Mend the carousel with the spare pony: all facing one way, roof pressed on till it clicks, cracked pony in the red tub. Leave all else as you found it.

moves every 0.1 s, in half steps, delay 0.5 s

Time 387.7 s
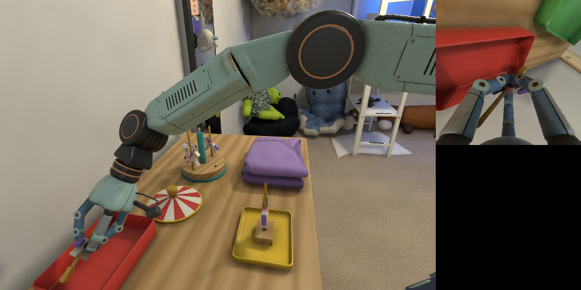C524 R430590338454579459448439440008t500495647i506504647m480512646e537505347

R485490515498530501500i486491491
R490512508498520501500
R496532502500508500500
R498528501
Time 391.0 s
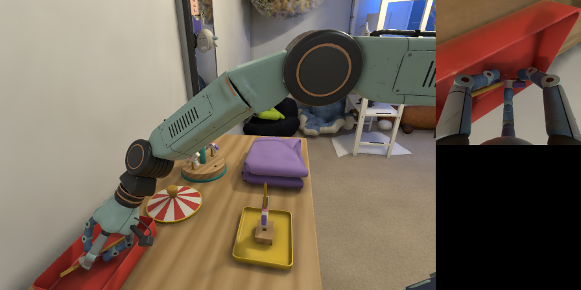C524 R425599343443579476432439460040t500472647i524514646m476514647e536505345

R599468526526496481500
R599470526526496481500
R599472523528496480500
R601476522528496480500
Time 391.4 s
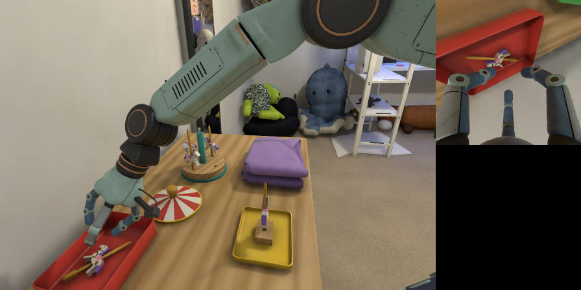C524 R437585346448584484429447453052t500466647i529517646m471517647e543483344

R600480520528496480500
R603482516527496478500
R604486514527496478500
R603492512527496478500
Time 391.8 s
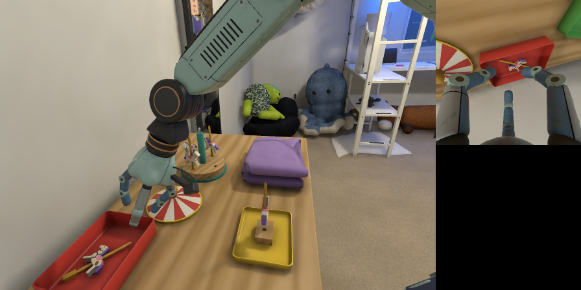C524 R459577352459591500425467443052t500466647i529517646m471517647e554465341

R604496511527496478500
R607500507527496478500
R606502506525496479500
R602506503524496478500
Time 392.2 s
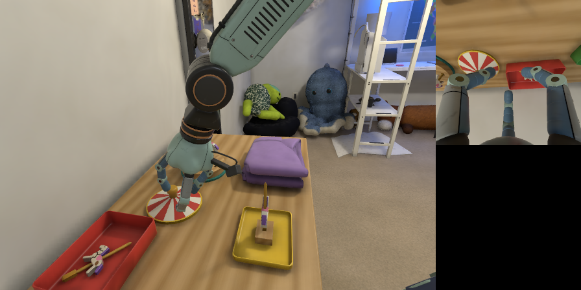C524 R481573356472594517424489435052t500466647i529517646m471517647e564453338

R595508502522496479500
R576506501518498483500
R555504500514498488500
R530504500
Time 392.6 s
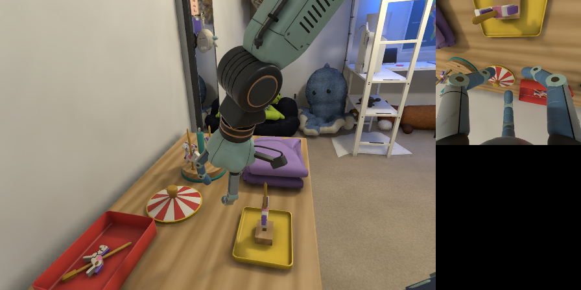C524 R504572359484593534427512433052t500466647i529517646m471517647e572447335

hold
hold
hold
R509526500506500499500
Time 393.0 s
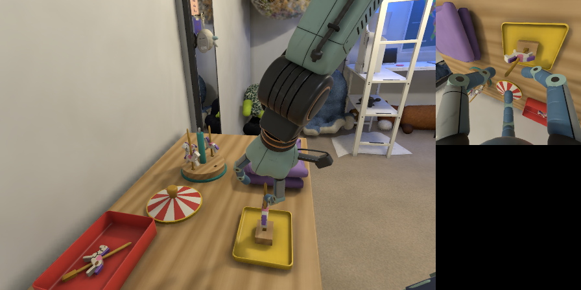C524 R523572359495588547432531434052t500466647i529517646m471517647e575444332

R515554498508500498500
R509568500505500497500
R502570499t500505500i496498500m504497500
R502564499
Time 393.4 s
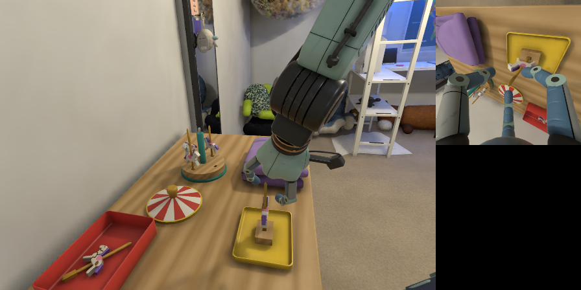C524 R525573360496587549433533434052t500466647i529517646m471517647e575444332

R502552499i496497500
R500530500t500503499i497498499m504498499
Rt500504499i495497499m507497498
Rt500500501i500500501m501500500
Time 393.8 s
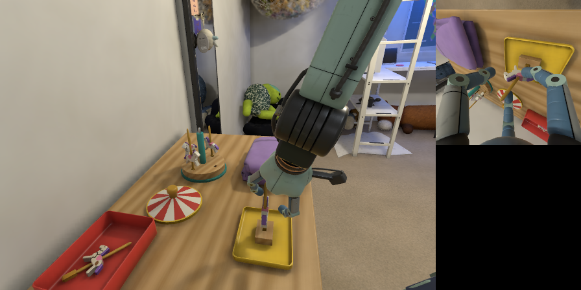C524 R527584360497585552433537436052t500466647i529517646m471517647e564453331

Rt500503501i498498501
Rt500504501i497498501
Rt500506500i496497500m498501500
Rt500506500i495497500
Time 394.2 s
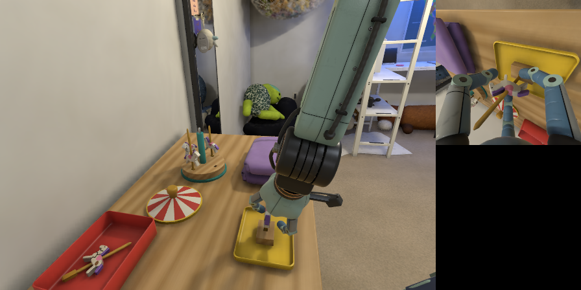C524 R527593360497585552433537436041t500472646i525514646m475514646e559458330

Rt500506500i495497500
Rt500506500i495498500
Rt500506500i495497500
Rt500506500i495497500
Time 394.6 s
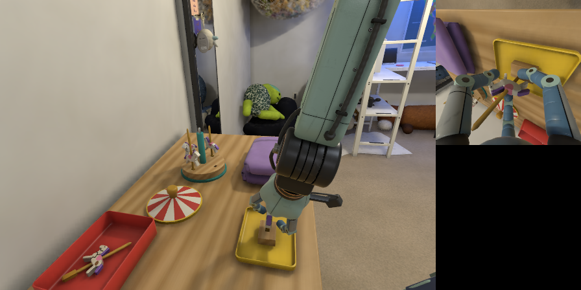C524 R527593360497585552433537436036t500476647i522512647m476514646e559457330

Rt500506500i495497500
Rt500506500i495497500
Rt500506499i495497499
Rt500506499i495497499
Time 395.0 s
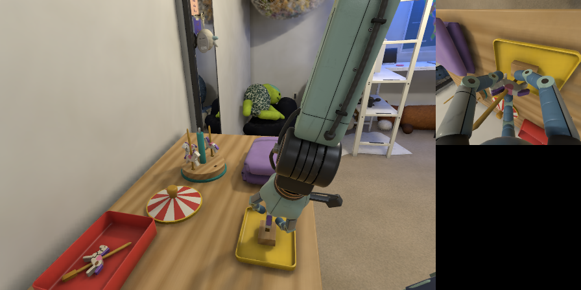C524 R527593360497585552433537436028t500483647i516509647m475515646e559457330

Ri495497500
Rt500503500i496498500
Rt500501500
Rt500504498i495497497m505497499
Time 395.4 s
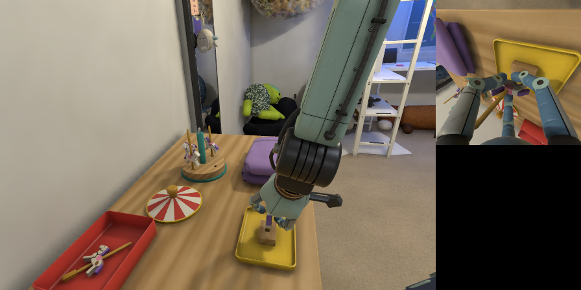C524 R527593360497585552433537436018t500490647i511506647m475515646e559457330

Rt500502499i496497499m503498500
Rm503498501
Rt500501500i498498499m499500501
Rt500504498i494496496m503498499
Rt500507497i492494495m506497498
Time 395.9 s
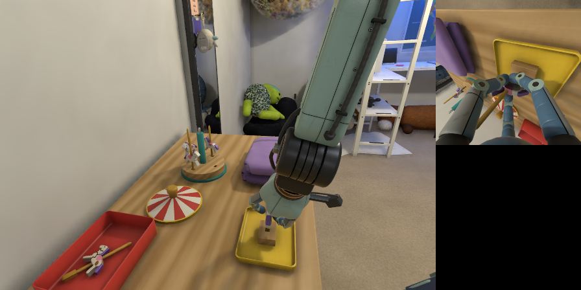C524 R527593360497585552433537436014t500494647i507505648m475515646e559457330

hold
Rm505497498
hold
hold
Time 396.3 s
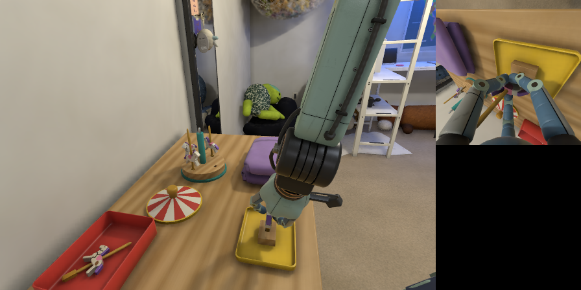C524 R527593360497585552433537436011t500494647i507505648m477513647e559457330

R500482500t500509495i488492492m509495496
R500464500t500514491i482488487m515491492
R500458500t500516490i479487485m517489491
R500464500
R500480500
R500494500
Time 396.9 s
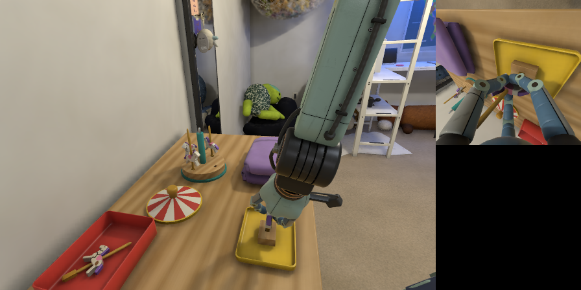C524 R527592360497585552433537436009t500495647i506505648m479513646e560456330

hold
hold
R489498526500504500500
R475498555499508498500
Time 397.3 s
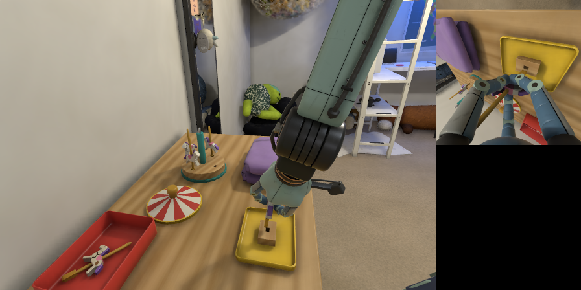C524 R527584360497585552433537435007t500496646i505505647m480512645e566451331

R464498579498512496500
R457496592500512496500
R455494600500512496500
R454494603499514494500
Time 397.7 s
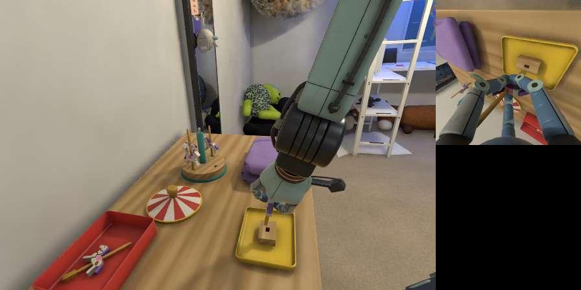C524 R527584361498585552432537436007t500496646i505505647m480512645e565452332

R454496603499514494500
R453496601500514496500
R453494601501514497500
R455494600502514495500
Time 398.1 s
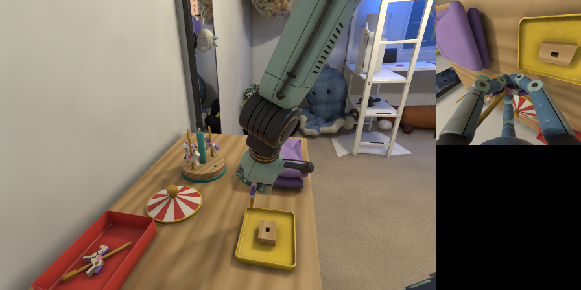C524 R518583380506586551428539442007t500496646i505505647m480512645e562456341

R454496603502514495500
R455496600502514495500
R457496597503512496500
R460498588503510496500
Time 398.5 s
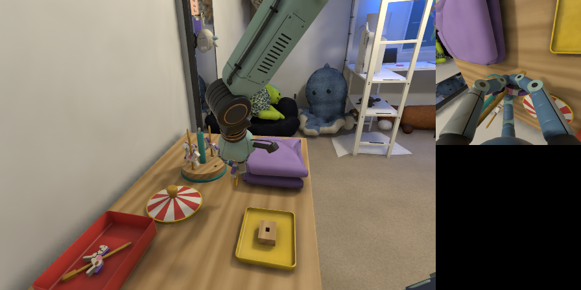C524 R508582402515586548424541450007t500496646i505505647m480512645e556465352

R470510567503508496500
R481520540502506499500
R491514516
hold
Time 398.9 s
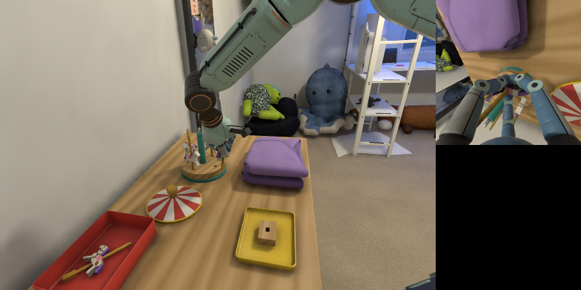C524 R499581424524585546421545458007t500496646i505505647m480511645e550481363

hold
hold
hold
R497502499
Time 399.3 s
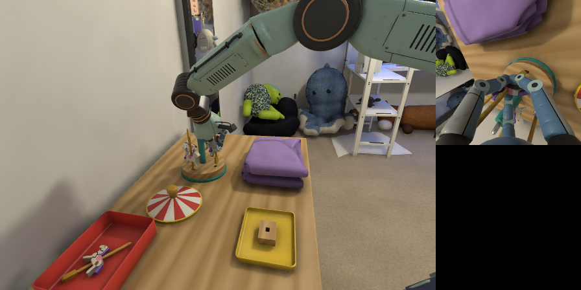C524 R495584434528585545420546462007t500496646i505505647m480511645e547494368

R495506498499500498500
R492508498
R495508498499500498500
R497508499
R499510498
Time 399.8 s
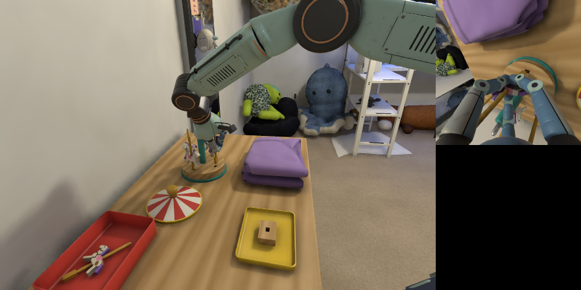C524 R495584434527585545420546462007t500496646i505505647m480511645e547494368

R499512498
R500510500
R500510500
R500510500
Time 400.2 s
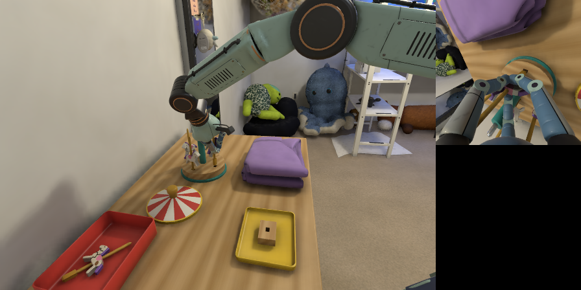C524 R493586434528585545420547462007t500496646i505505647m480511645e546498368

R500510500
R498510501
R500510500
R500510500
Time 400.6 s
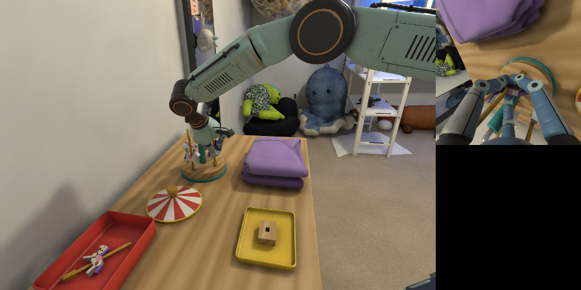C524 R493588433528585545420547462007t500496646i505505647m480511645e546499369

R500510500
R500510500
hold
hold
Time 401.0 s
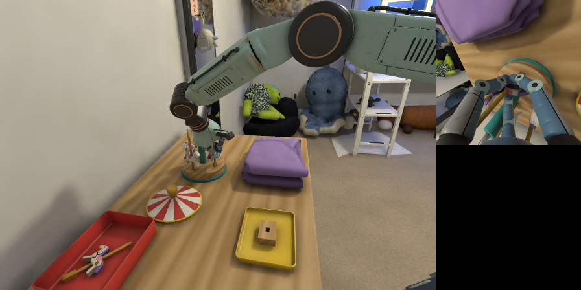C524 R493590433528585545420547462007t500496646i505505647m480511645e545501369

hold
Rt500512492i484488487m515492493
Rt500498497i497496494m508496497
Rt500483500i513505499m500500501
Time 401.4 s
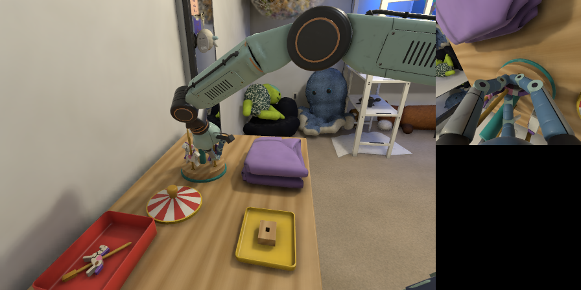C524 R493592433529585545420547462007t500496646i505505647m480511645e545502369

Rt500478501i518509500m497502501
Rt500481502i517510502m496503502
Ri510506501m496503501
Rt500498500m498501501
hold
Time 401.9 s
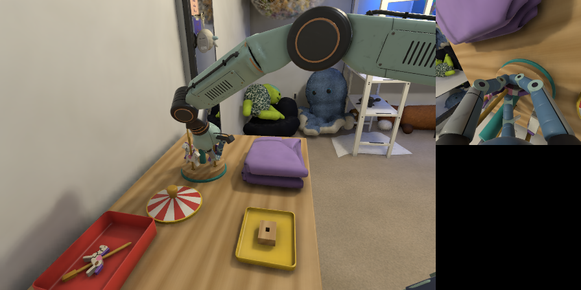C524 R493592433528585545420547462009t500493645i506504646m480511645e545502369

R500486500
R500458500m501500499
R500428500
R502406499
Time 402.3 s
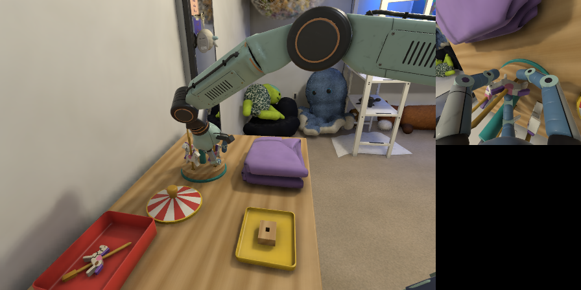C524 R493592433528585545420547462039t500472647i523513647m476514647e545502369

R493410488498494501500t500493500i506504500m494503500
R482442467496484505500
R470478450493474508500i505503500
R464508440492468511500
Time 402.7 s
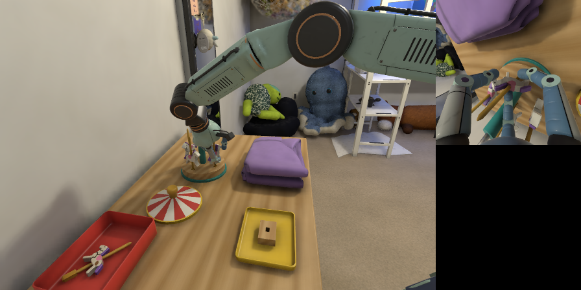C524 R493586433528585545420547462039t500473647i524513646m476514647e546496368

R460524435493464513500m499501500
R460530435493464513500
R462530434493466513500
R461530433496464514500
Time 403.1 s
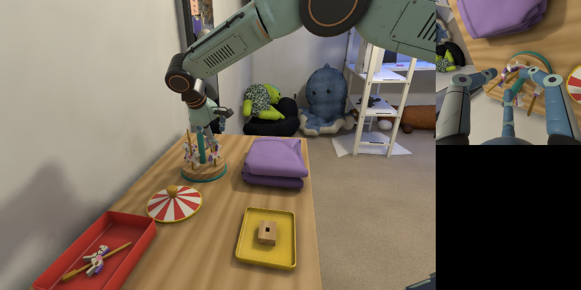C524 R490571429522586545422544454049t500467647i528516646m472516646e549484364

R460530435497464515500
R462530434499464514500
R462530436501466513500
R462530436502466515500
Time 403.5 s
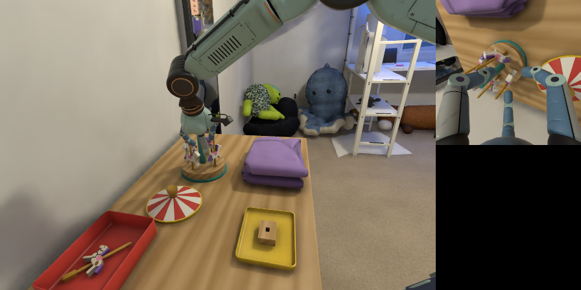C524 R481576415502590544434534433052t500466647i529517647m471517647e550477358

R467526445501470513500
R476518461500478509500
R485512476501486506500
R494506489
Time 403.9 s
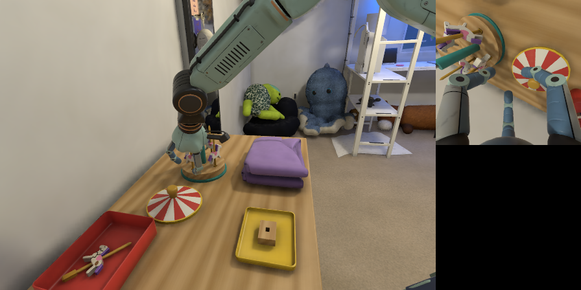C524 R472583401482589541451528417052t500466647i529517647m471517647e550475352

hold
hold
hold
R500500500
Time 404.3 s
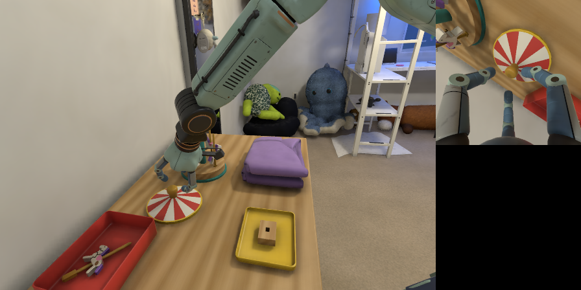C524 R465588390467587537466525410052t500466647i529517647m471517647e549475350

R497508504t500504499i496497499m504497499
R491520509t500516495i481489493m519489493
R485532515t500506498i493496498m507496498
R482536517t500517494i480489491m520489491
R485536515t500493503i508505504m492505504
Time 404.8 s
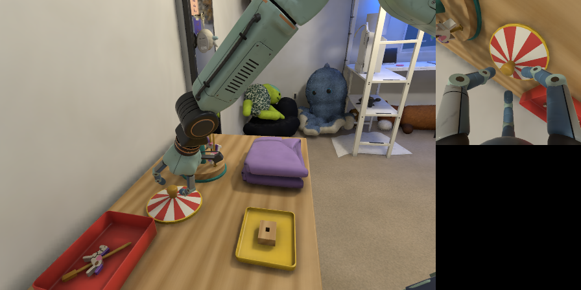C524 R465588389466587536467525409052t500466647i529517647m471517647e549475350

R489530513
R492524511t500489504i513508506m486508507
Rt500502501i503502502m496502502
Ri501500500
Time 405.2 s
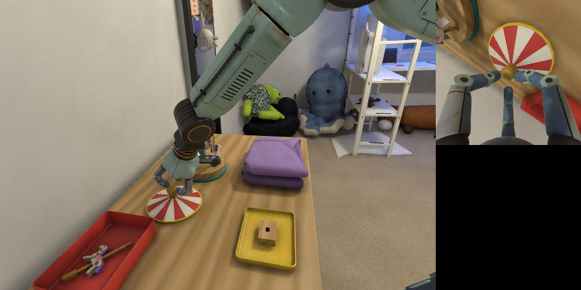C524 R462594392466587536467525409025t500478643i517510642m484510642e546481351

Rt500505500m501500500
Rt500505500
Rt500505500
Rt500501500m501499500
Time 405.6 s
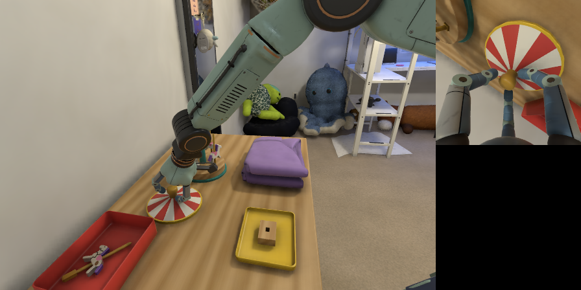C524 R460599394466587536467525409042t500471647i525514647m475514647e544486353

Rt500508496i488493495m512492495
Rt500520489i472484485m528484484
Rt500530481i463479473m537478472
Rt500526484i470483478m532481476
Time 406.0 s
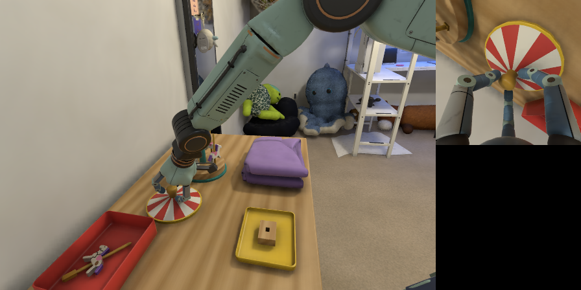C524 R460599394466587536467525409037t500478647i525514646m476514647e544486353

R500490500t500523487i473485483m528483481
R498474501
R498462501t500522488i473485482
R500458500
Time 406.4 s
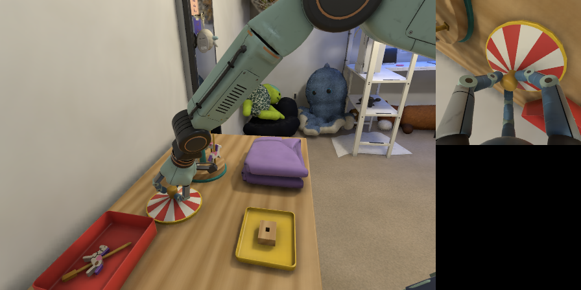C524 R460599394466587536467525409026t500481645i519510644m481511645e544486353

R500468500t500523487i471484480m529481479
R500484500t500526484i468482475m533479474
Rt500529481i465480470m536477470
Rt500531480i463479468m537476468
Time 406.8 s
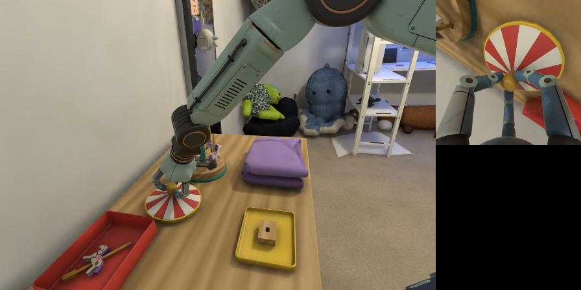C524 R460594394466587536467525409025t500482644i518510644m481512645e545483352

Rt500530480
hold
hold
R511480508
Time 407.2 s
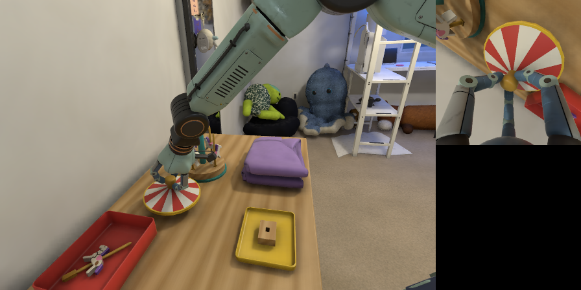C524 R460590394466587536467525409025t500482644i518510644m481512645e547480352

R526460513
R539440522497500499500
R548430526
R552422528
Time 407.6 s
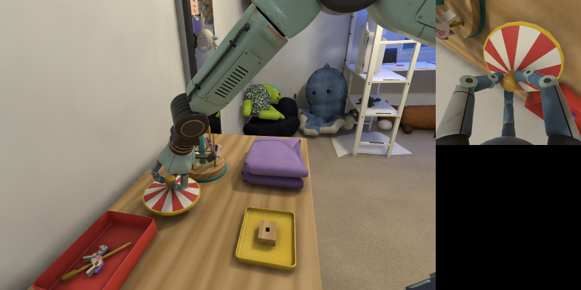C524 R460590394466587536467525409025t500482644i518510644m481512645e547480352

R555420529499500498500
R554418532496502497500
R552422536
R542426548
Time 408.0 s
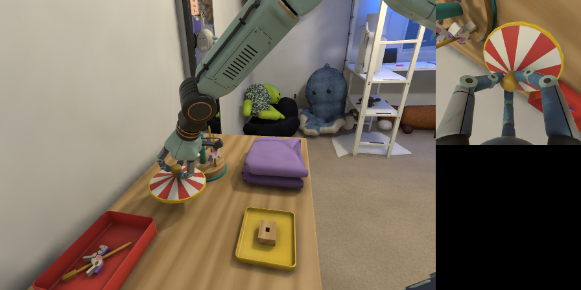C524 R468579398466587535467524409025t500482644i518510644m481512645e554470353

R535434563498500496500
R519450581i463479467m537476468
R503468592497500499500
R488484598497502499500
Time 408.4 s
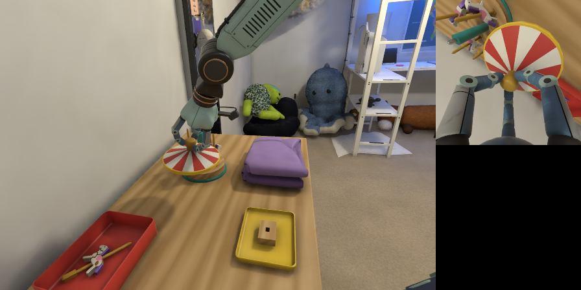C524 R479562405466588534466523409025t500482644i518510644m481512645e565456354

R481494595
R482500588499500498500
R483504573
R489516547
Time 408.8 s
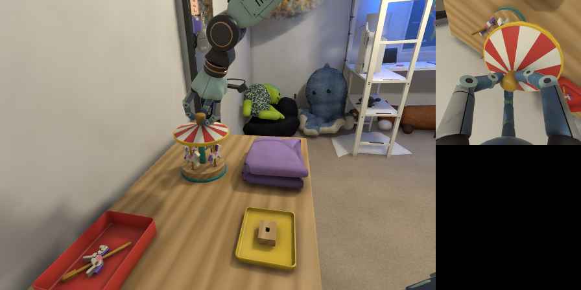C524 R484551421468589532467521408025t500482644i518510644m481511645e570455360

R495526523
R498518505
Rt500529481i464478466m537475468
hold
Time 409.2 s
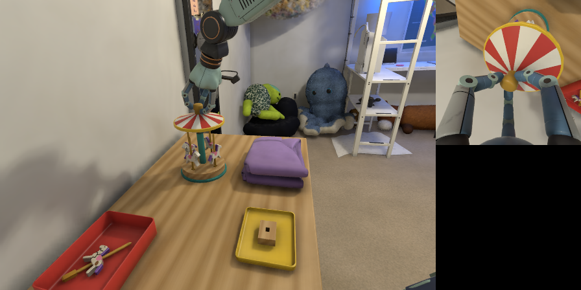C524 R480550440469590531467520408025t500482644i518510644m481511645e565466370

R500498500
hold
hold
hold
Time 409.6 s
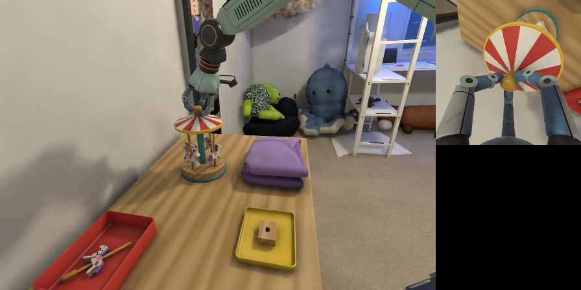C524 R479554443469590531467520408025t500482644i518510644m481511645e564469372

R502502499
R504506498499500498500
R504510498
R502510499
R500508500502498499500
R500508500
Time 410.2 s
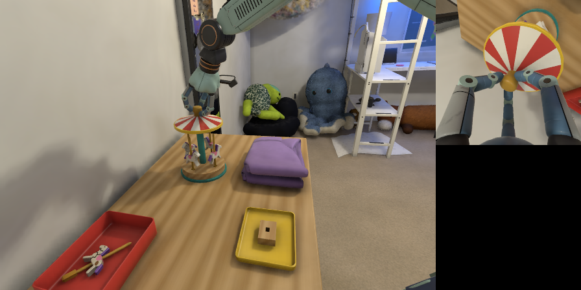C524 R480554443469590531467520408025t500482644i518510644m481511645e564469372

R500510500500500500500
R500510500
hold
R502502499
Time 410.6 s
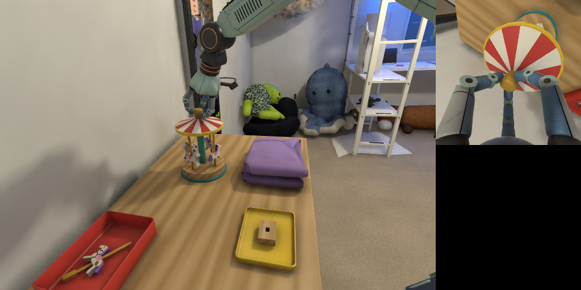C524 R480557443469590531467521408025t500482644i518510644m481511645e563469373

hold
Rt500529482i464477465
hold
R500504500
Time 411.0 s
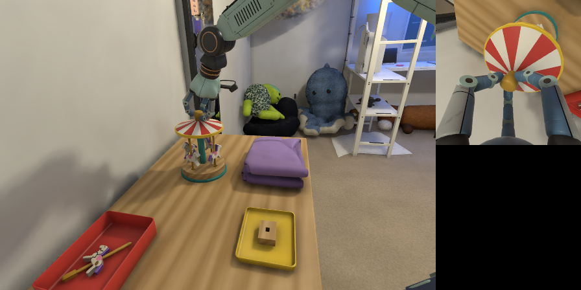C524 R480558443469590531467521408025t500482644i517510644m480511645e563470373

R500508500
R500510500
R502510499
R502510499
R500510500
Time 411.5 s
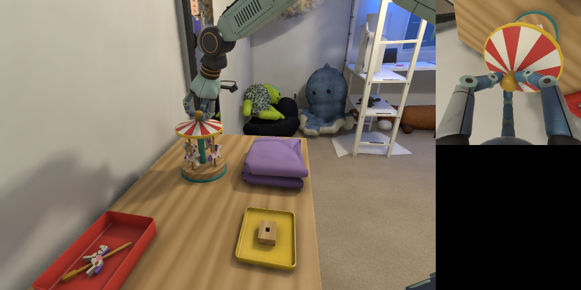C524 R480559442469590531467521408025t500482644i517510644m480510645e563470373

R500512500
R503514501
R503516501
R503520501
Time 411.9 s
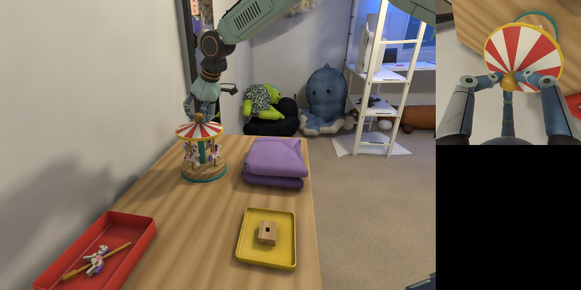C524 R480561442469590531467521408025t500482644i517510644m480510645e562471373

R501524502i466478466m539478468
R501528502
R502530504t500532478i467481472m541480467
R502532504
